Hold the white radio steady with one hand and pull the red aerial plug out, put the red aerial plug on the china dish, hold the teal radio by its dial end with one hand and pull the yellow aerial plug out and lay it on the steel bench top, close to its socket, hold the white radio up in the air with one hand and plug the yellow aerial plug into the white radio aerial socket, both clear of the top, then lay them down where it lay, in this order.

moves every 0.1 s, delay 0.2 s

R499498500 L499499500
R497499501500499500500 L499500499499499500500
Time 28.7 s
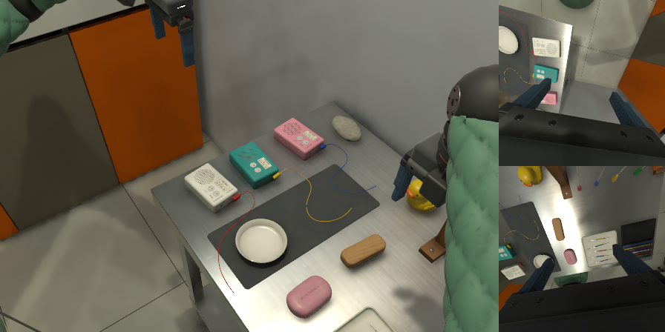C548 R560630343500600500556500417110e529627233 L459624446500600500444500583110e360623501

R494501503500497500500e501497504 L499502497499497500500e499496500
R488505508500493500500e500491503 L500506494497493500500e498493500
R480509514500487499500e500484503 L501510491495489500500e496492500
R474513519500483499500e500482505 L503514488493485501500e493490501
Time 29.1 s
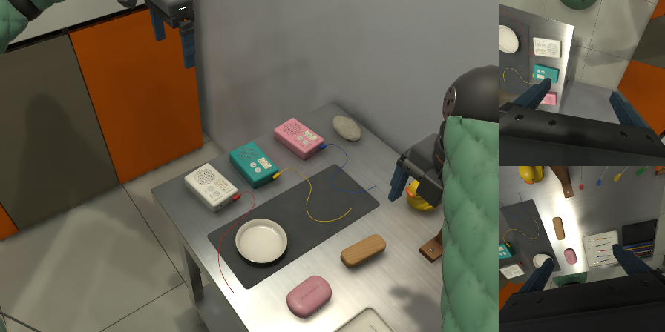C548 R559631344500600500558500419110e529627233 L459625445500600499442501582110e359622502

R471515521500481500500e500480507 L504516487492483501500e492483500
R470516522500481500500e501481510 L504517486491482500500e492489500
R471516521500481500500e502490514 L504517485492482500500e497501501
R470516522501480500500e504500517 L504517485492482501500
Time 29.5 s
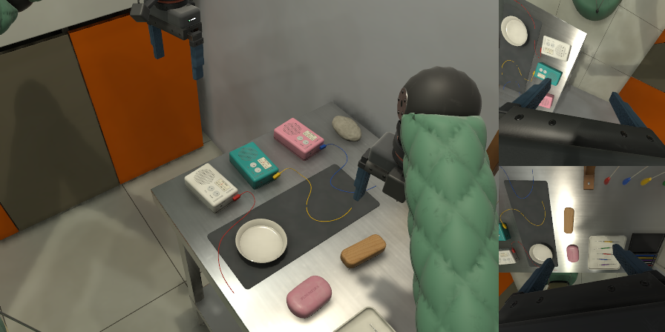C548 R549637352500600499576499435110e528619232 L461631440499599489426507567110e356616502

R470516523501480501460 L505517485491483501475
R471516522500481500460 L505517486491483500500
R470516522500481500460 L504517486492482500500
R470515521500481500500 L504516486492482501500
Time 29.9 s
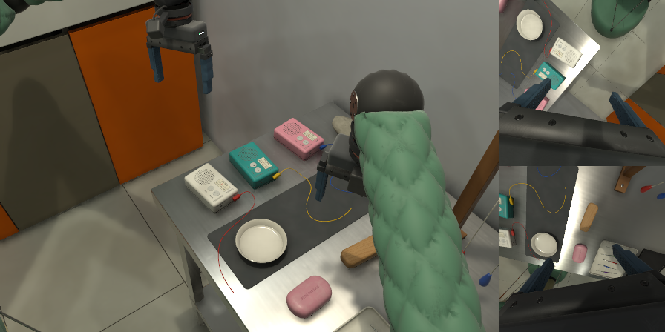C548 R537644361500600500591500459110e529617237 L463639434502597477412512545106e354617502

R470516521500480500500 L505516485492482501500
R471516521500481500500 L506516485492483500500
R471517521500481500460e504508527 L506517485492482500500
R471516522501480500460e503506527 L506517485491482501500
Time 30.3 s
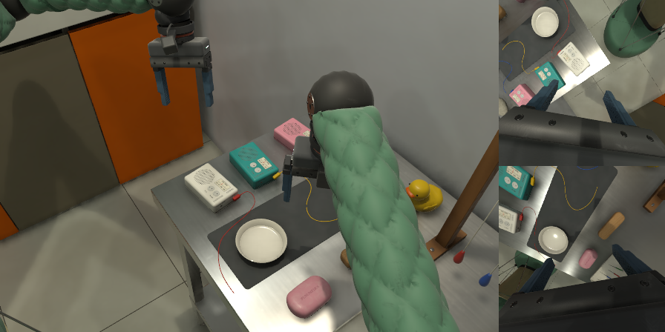C548 R526651370501600500599499485098e531620246 L465646428508594468403515519085e352622503

R471515521501481500460 L505516486492483501500e498513501
R470516521500481500479 L505517486492483501500e497511501
R471516521500480500500 L506515486492482500500
R471517521500480500500 L506517486492482500500
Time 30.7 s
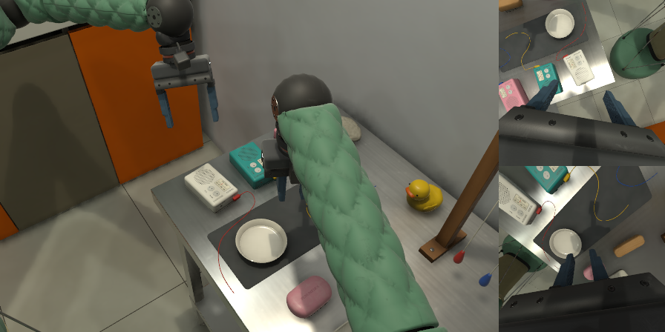C548 R514659379501600500599499513027e533622255 L468654422515590460401514493085e351627503

R472516521500481500500 L506516486492482501500
R471517521500481500500 L506516486492482501500
R471520520501481500500 L506517486492483500500
R472524519501481500500 L506519486492482500500
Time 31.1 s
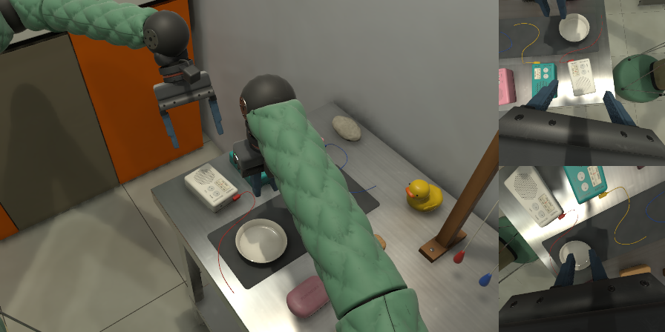C548 R503666389501600500592499540027e533625266 L470661417525586455406510466085e349631504

R476525517500484500500 L507523487492482501500
R482523513500488500500 L506525487493485501500
R489517508501492500500 L505524490494488500500e501513499
R494509503501496500500 L503518492496491500500
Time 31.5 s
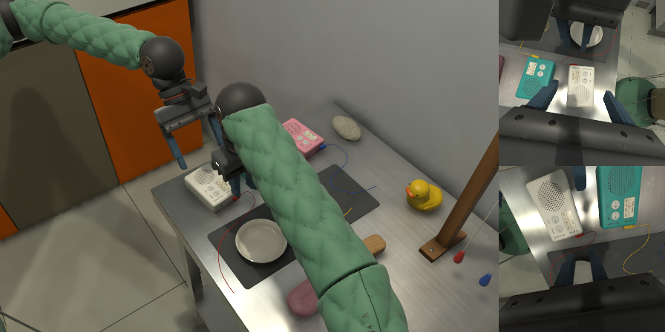C548 R492676397501600500579499561027e533631277 L473670412535581453418503444085e347636504

R497503500 L501511495498495500500
L500505498499498500500
R500499499500500500500 L500502499
hold
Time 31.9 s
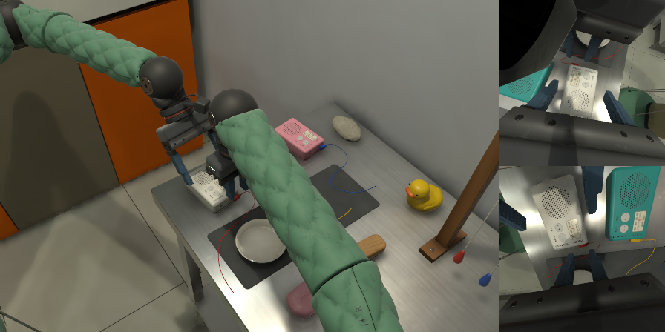C548 R490680399501600501576499565027e533634281 L474677409540579453424500435085e347640504

hold
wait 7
R500498498 L499498498
L499497498
R499497498
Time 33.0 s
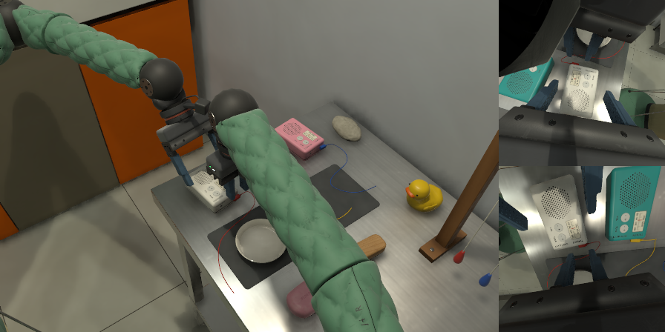C548 R490680399501600501576499565027e533634281 L474678410540579453424500435085e347640504

L500498498
hold
R500499499
R500501499 L500501499
R500503499 L500504499
